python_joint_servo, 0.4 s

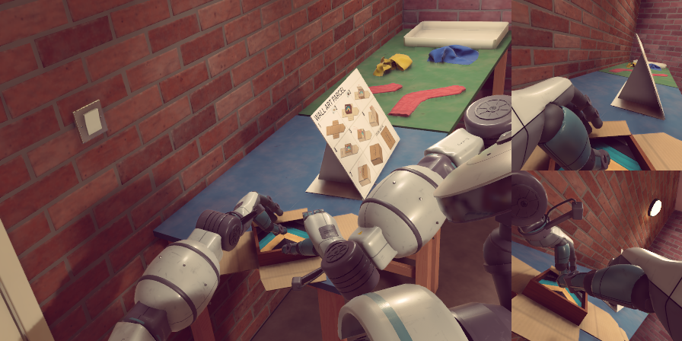R joints 133 9 -106 126 24 -115 117, 636 137 104, 59 -7 -80, 80 -9 59, 13, tips 92 64 135, 27 119 151, 6 76 125. L joints 88 59 -54 106 67 -32 51, 829 185 67, 18 -67 -72, -97 1 -26, 38, tips 21 -29 153, 30 -87 155, 6 -88 155. Torso joints 285. Base. Camera -302 390 847, 87 -13 -47, -22 -97 -13
right.servo_j([2.314, 0.157, -1.855, 2.207, 0.420, -2.010, 2.048])
right.gripper.move(0.013)
right.move_thumb(0.092, 0.064, 0.135)
right.move_index(0.027, 0.119, 0.151)
right.move_middle(0.006, 0.076, 0.125)
left.servo_j([1.529, 1.029, -0.942, 1.852, 1.166, -0.560, 0.896])
left.gripper.move(0.038)
left.move_thumb(0.021, -0.029, 0.153)
left.move_index(0.030, -0.087, 0.155)
left.move_middle(0.006, -0.088, 0.155)
torso.move(0.285)
base.move(0.000, 0.000, 0.000)

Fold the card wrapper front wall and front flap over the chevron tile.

right.servo_j([2.314, 0.158, -1.856, 2.203, 0.420, -2.003, 2.046])
right.gripper.move(0.086)
right.move_thumb(0.023, -0.014, 0.152)
right.move_index(0.022, 0.130, 0.153)
right.move_middle(0.008, 0.056, 0.094)
left.servo_j([1.528, 1.020, -0.953, 1.836, 1.183, -0.573, 0.888])
left.gripper.move(0.040)
left.move_middle(0.004, -0.091, 0.158)
